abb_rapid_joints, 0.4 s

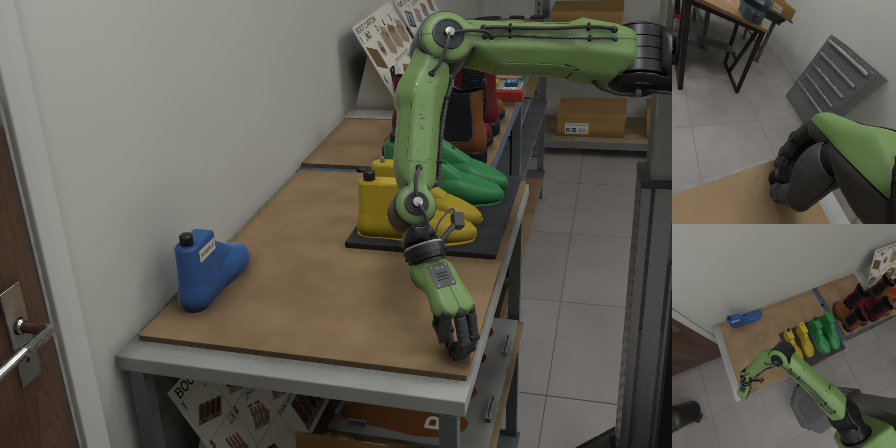R joints -50 110 90 22 82, 444 -442 28, 0 0 -100, 81 58 0, 18, tips 15 31 124, 24 64 125, 6 64 125, -10 40 59. Torso joints 691. Base. Camera 1563 -316 746, -88 -24 -41, -23 97 -7
MoveAbsJ [-50.5,110.3,90.2,22.0,82.1], vmax, fine, tool0;
g_MoveTo 17.5;
Set_thumb [15.5,31.4,123.8];
Set_index [23.9,64.2,124.7];
Set_middle [6.2,63.7,124.8];
Set_ring [-9.8,40.0,59.5];
Set_torso [690.6];
Set_base [0.0,0.0,0.0];

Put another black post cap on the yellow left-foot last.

MoveAbsJ [-50.4,110.4,90.1,22.1,82.2], vmax, fine, tool0;
g_MoveTo 2.9;
Set_thumb [16.0,37.0,122.1];
Set_index [23.6,62.0,124.7];
Set_middle [6.1,61.1,123.9];
Set_ring [-9.8,41.7,57.9];
Set_torso [705.7];
